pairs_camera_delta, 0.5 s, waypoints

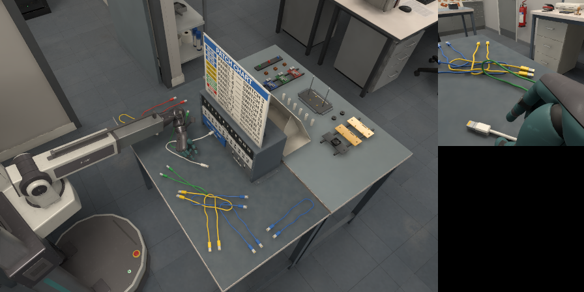R -128 47 1638, 58 64 50, -35 75 -56, 9, tips 15 27 122, 15 68 123, 6 36 86, -8 32 78, -18 33 70. Base. Camera 1400, 0 -59 -80

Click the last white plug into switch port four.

position x=+40 y=+40 z=+13 rotation rx=+0.0 ry=+0.3 rz=+0.4 grip=+1 thumb thumb_x=+0 thumb_y=+0 thumb_z=+0 index index_x=+0 index_y=+1 index_z=+1 middle middle_x=+0 middle_y=+0 middle_z=-1 ring ring_x=+0 ring_y=-1 ring_z=+0 little little_x=+0 little_y=+0 little_z=+0 | base forward=+0 left=+0 turn_left=+0.0
